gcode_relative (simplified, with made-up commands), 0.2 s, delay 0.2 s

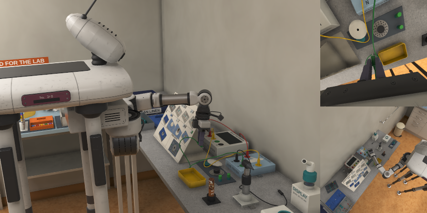R 656 224 150, -9 1 -100, -16 -99 0, 11. Base. Camera -28 -1261 836, 30 91 -29, 95 -32 -3

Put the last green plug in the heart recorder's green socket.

G91 G1 X29.5 Y3.6 Z3.1 A1.8 B4.7 C-9.4 S0.0
